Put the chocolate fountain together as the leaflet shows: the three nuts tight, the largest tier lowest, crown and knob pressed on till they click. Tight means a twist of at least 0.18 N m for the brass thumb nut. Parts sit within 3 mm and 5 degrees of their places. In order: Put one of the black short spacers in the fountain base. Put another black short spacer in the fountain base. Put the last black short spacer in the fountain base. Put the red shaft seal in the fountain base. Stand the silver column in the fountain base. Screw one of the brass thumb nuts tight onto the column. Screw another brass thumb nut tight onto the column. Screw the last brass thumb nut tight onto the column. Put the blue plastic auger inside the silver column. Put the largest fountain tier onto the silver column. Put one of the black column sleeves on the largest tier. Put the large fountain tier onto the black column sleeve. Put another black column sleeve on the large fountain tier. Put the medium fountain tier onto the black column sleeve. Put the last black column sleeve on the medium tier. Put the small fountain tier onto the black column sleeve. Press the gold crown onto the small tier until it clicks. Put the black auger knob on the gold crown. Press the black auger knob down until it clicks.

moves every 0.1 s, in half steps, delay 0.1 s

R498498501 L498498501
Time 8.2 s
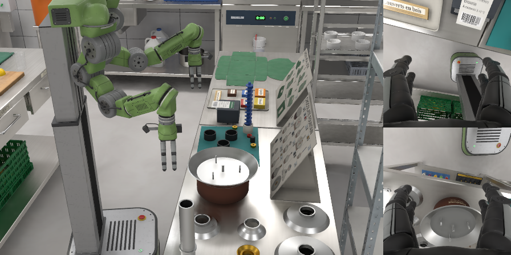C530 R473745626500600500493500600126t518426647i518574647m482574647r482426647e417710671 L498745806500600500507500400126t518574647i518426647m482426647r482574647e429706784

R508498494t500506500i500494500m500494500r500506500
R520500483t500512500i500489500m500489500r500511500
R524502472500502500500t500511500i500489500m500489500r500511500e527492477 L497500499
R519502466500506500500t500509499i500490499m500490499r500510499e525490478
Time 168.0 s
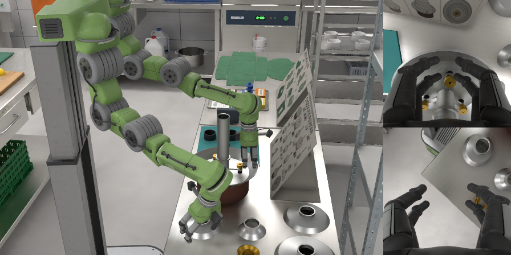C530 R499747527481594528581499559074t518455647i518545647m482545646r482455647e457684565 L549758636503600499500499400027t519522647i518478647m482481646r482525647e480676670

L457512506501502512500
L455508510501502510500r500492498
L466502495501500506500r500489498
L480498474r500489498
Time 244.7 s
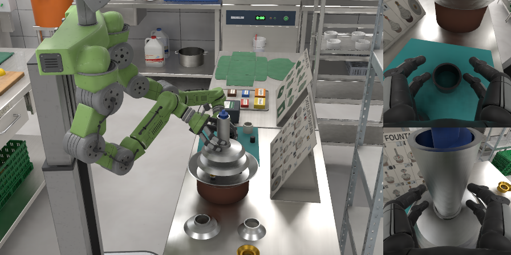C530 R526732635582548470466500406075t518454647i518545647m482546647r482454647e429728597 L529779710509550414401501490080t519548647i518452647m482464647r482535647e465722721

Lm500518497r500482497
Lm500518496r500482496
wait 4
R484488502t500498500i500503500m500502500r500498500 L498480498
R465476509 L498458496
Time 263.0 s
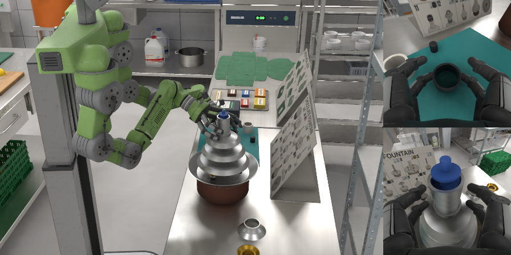C530 R524720635579545458453500412076t518454646i518546646m482546647r482454646e434728606 L541778733562550440431500428075t519545647i518455647m482466647r482534647e449727717

R445472525i500502500 L493432485500504498500
R427476529500498500500 L491414469498508498500
R427482509500488500500 L489402449498514500500
R436492476500478502500 L487400430500518500500
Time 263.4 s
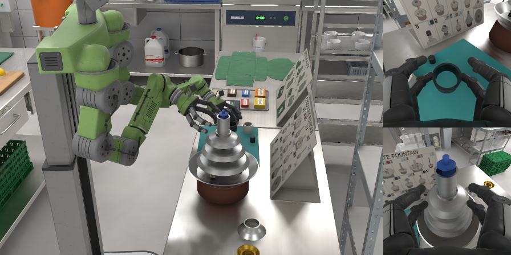C530 R510715640581544461457500410079t518452646i518548646m482548647r482452646e430726604 L539761727559550437427500432075t519546647i518455647m482466647r482534647e446725713

R451504431500468502500 L486402422500518500500
R464510396500460502500 L486404418498518500500
R482516378500466504500 L486404416498520498500
R502522376500476504500 L484406416498520498500
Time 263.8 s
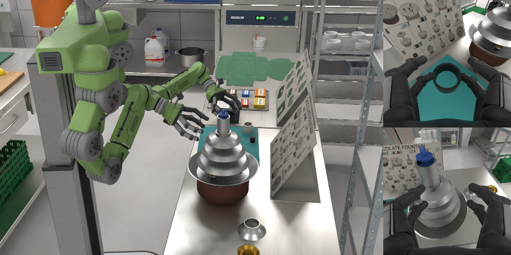C530 R503717621587546484482500402079t518452646i518548646m482548647r482452646e415729576 L536740710551550430419501441075t519546647i518455647m482466647r482534647e444720707

R521530386500488502500 L484412420498520500500
R536538399500496502500 L486414422498518500500
R553550411500502502500e449500525 L486414422498518500500e508480485
R564558418500508500500 L484412418498518500500e510480485
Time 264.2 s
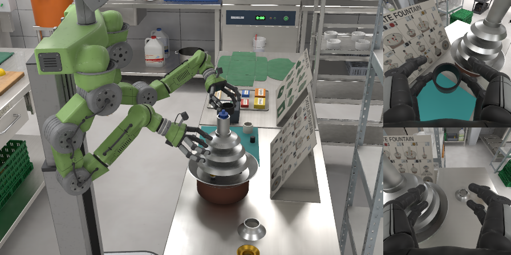C530 R510726599587549488487499401079t518452646i518548646m482548647r482452646e394729576 L532721692542550424412501452075t519546647i518455647m482466647r482534647e444715702

R574568423502510500500 L484412414498520500500
R579574430500514500500 L485412410498520500500
R583578438500516500500e532520521 L485412408498520500500e525476488
R582582444500518500500e529504515 L485414408498520500500e535484489
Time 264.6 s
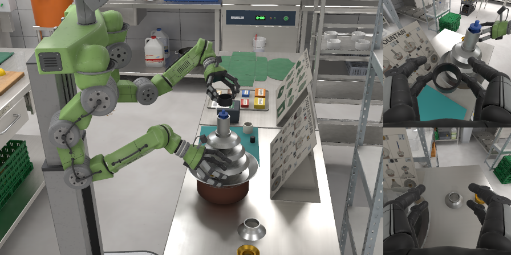C530 R527741583585549481478500402079t518452646i518548646m482548647r482452646e400733587 L529702673531549419407501464075t519546647i518455647m482466647r482534647e447709699

R581586454500520502500 L485418410498520500500e539480488
R578590462498520502500e552520505 L483420408500520500500e544476484
R567590471498520500500 L485426406500520500500e548474479
R554584481498518500500e542516502 L487434406498522500500e545468474
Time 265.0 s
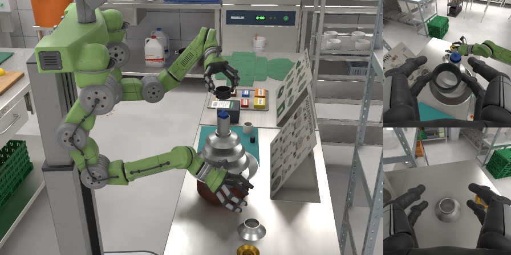C530 R543761574581549469464500407079t518452646i518548646m482548647r482452646e415737589 L525685653519550415402501478075t519546647i518455647m482466647r482534647e456704695

R533566491500510500500 L489462412498522500500e537478474
R514542497500504500500 L494488423500522500500
R502524500 L496528443500518500500
L497554466498512498500
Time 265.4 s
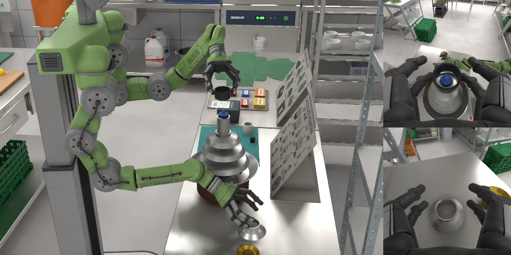C530 R547772572580549465459500409079t518452646i518548646m482548647r482452646e420739590 L524683636505550414400500494075t519546647i518455647m482466647r482534647e462702689

L500556484498506498500
L498542496
L498524500
hold
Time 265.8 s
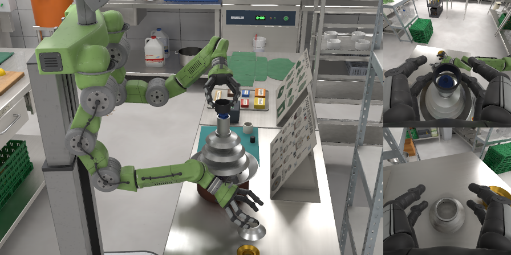C530 R547772573580549465460500409079t518452646i518548646m482548647r482452646e420739590 L524692634503549413400501497075t519546647i518455647m482466647r482534647e460707689

hold
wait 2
L498498502
R500500502 L496500504
R500500504 L496500504
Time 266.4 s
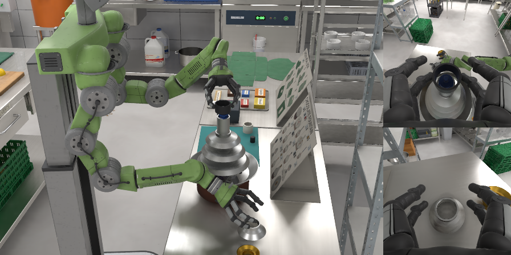C530 R548772573580549465460500409079t518452646i518548646m482548647r482452646e421739590 L524693634503549413400501497075t519546647i518455647m482466647r482534647e460707689

hold
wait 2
L498500500
L500502498502500502500
L500506496504500502500
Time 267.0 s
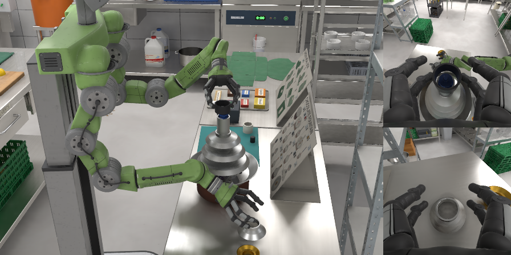C530 R548772573580549465460500409079t518452646i518548646m482548647r482452646e421739590 L524693634503550413400500497075t519546647i518455647m482466647r482534647e460707689

L501506494
L501508494502500500500
L500508498
L498508502
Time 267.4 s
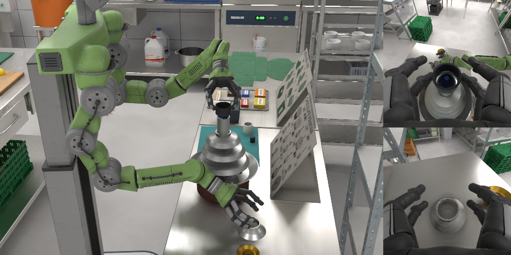C530 R548772573580549465460500409079t518452646i518548646m482548647r482452646e421739590 L525695633502551414400499497075t519546647i518455647m482466647r482534647e460707688

R498498500 L498510502
L498510500
L496510500
L496510500
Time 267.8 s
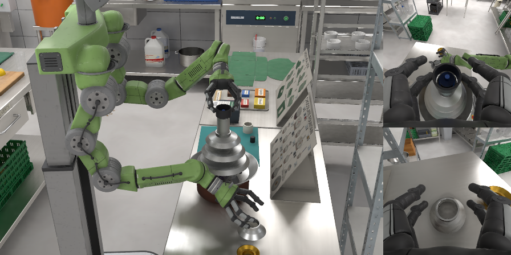C530 R548772573580549465460500409079t518452646i518548646m482548647r482452646e421739590 L525697633503551414400500497075t519546647i518455647m482466647r482534647e459709688

L498508502
L498508502
L498510500
L498508500
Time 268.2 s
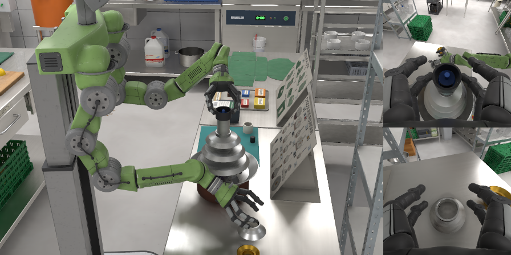C530 R548772573580549465460500409079t518452646i518548646m482548647r482452646e421739590 L525700634503551414400499497075t519546647i518455647m482466647r482534647e458710688

hold
hold
hold
R498514502t500502500i500497500m500498500r500503500 L498514500
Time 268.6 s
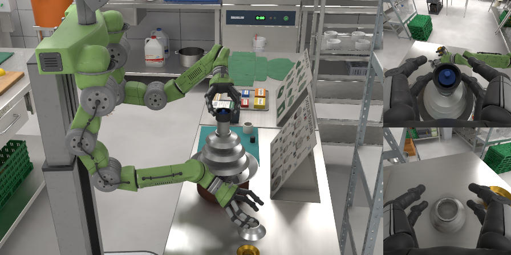C530 R548772573580549465460500409079t518452646i518548646m482548647r482452646e421739590 L525700633503551414400499497075t519546647i518455647m482466647r482534647e458710688

R498530502500502500500t500508500i500489500m500490500r500511500 L498530500
R498534502t500503500i500496500m500496500r500504500 L496544500
R500528502500500498500t500499500i500501500m500501500r500499500 L498550502
R498518502m500503500 L498544502
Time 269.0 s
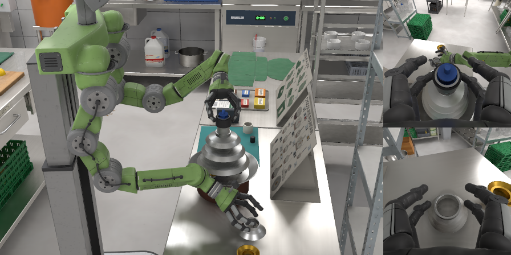C530 R548779573580549464459500409070t518456646i518542646m482543647r482457647e421740590 L525709633503551414400499497075t519546647i518455647m482466647r482534647e456715688

L496532502
Rm500501500 L496514500
hold
L498500500
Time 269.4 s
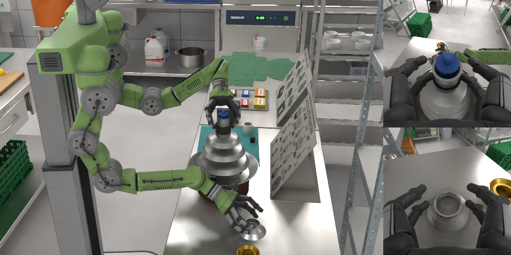C530 R548779573580548464459500409074t518454646i518545646m482545647r482455647e421740590 L524714633503551414400500497075t519546647i518455647m482466647r482534647e454717688

hold
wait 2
Rt500506500i500494500m500494500r500506500
Rt500512500i500489500m500489500r500511500
Rt500512500i500488500m500488500r500512500
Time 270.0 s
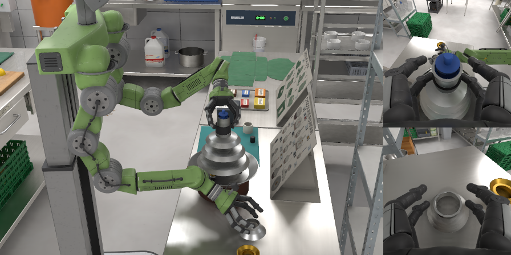C530 R548779573580548464459500409064t518460646i518540646m482541647r482460647e421740590 L524714633503551414400500497075t519546647i518455647m482466647r482534647e454717688

Ri500493500m500493500r500507500
Rt500508499i500487498m500487498r500513498
Rt500518495i500473492m500471492r500528492
Rt500528489i500459482m500456481r500544481
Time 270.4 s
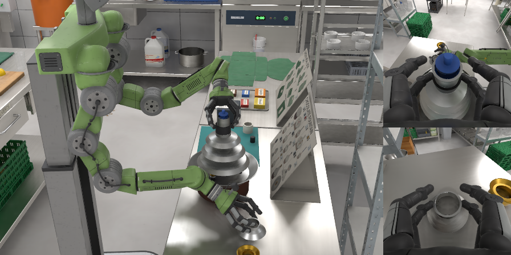C530 R548779573580548464459500409033t518474645i518523644m482534647r482466646e421740590 L524714633503551414400500497075t519546647i518455647m482466647r482534647e454717688

Rt500522491i500469486m500457482r500543482
Rt500486505i500520507m500495500r500505500
Rm500494501r500505501
Rr500506501
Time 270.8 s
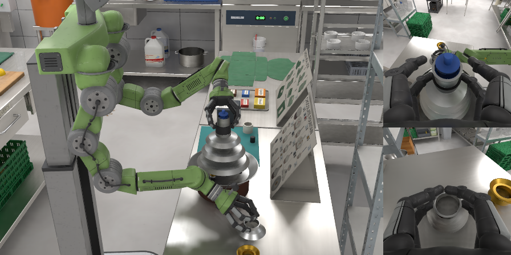C530 R548779573580548464459500409026t518476645i518518644m482535647r482466647e421740590 L524714633503551414400500497075t519546647i518455647m482466647r482534647e454717688

Rm500491500r500508500
Ri500504501m500490499r500509499
R498498500m500489498r500510498
Rm500488498r500511498
Rr500512498
Rm500487497r500513498
